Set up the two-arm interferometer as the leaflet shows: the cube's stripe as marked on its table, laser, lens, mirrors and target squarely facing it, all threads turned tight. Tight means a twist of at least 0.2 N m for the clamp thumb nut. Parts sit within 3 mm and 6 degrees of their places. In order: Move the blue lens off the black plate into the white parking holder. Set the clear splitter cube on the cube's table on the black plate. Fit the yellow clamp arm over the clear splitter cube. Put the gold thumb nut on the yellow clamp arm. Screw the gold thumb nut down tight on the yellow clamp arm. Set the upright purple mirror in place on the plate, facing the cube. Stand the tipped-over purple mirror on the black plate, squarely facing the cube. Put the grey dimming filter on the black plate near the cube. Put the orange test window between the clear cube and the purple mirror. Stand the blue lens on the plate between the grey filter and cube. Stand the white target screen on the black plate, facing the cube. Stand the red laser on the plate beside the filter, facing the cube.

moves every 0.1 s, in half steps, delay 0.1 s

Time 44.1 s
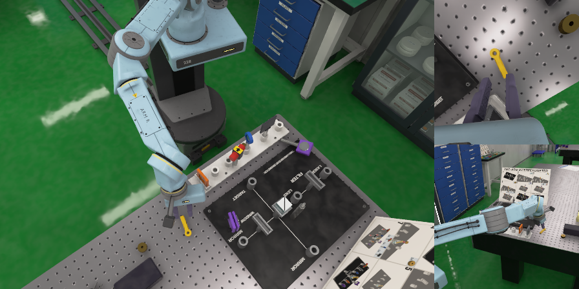C560 R479706311505592461401500486026e442644403

R502482504487568499540e550436504
R501490506486570502540e561452499
R501496508487572506539e570472495
R503506507488572508500
R501516508486572508500
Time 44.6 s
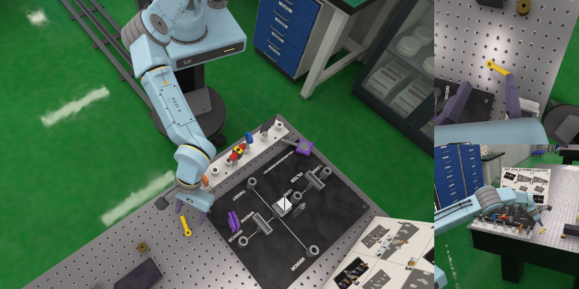C560 R479703312475586457413499549067e457630403

R502524510489568509500
R502530510492562510500
R504532509495552509500
R503524507497536508500
R502516504500522504500
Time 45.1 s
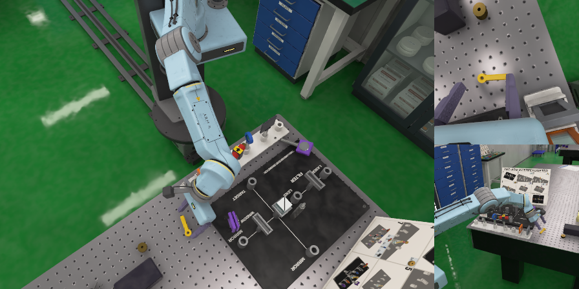C560 R480709315447580472453500588072e477638400

R501508502
R501504502
hold
hold
R497514499
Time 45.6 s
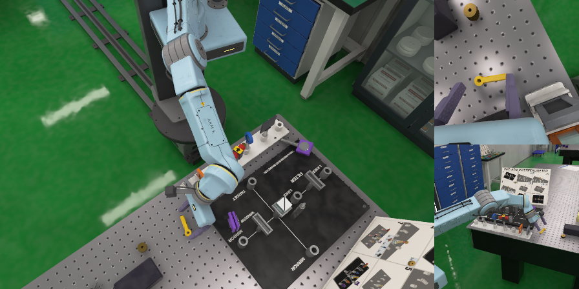C560 R480711315444579475458499591072e480643399

R495528498500502500500
R494528496
R496518495498500501460
R498508496498500501460
R502504499500500500460
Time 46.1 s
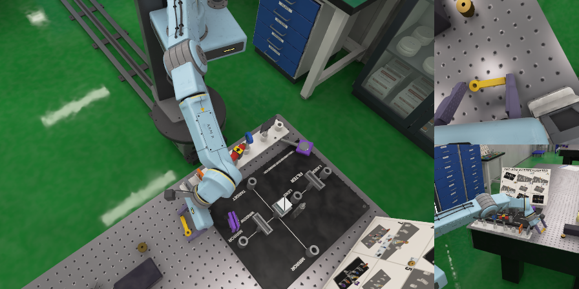C560 R479716314444579475459500591064e481647399

R502502499500500500490
R500502500500500500490
R500502500502500499490
R500498500
R500486500
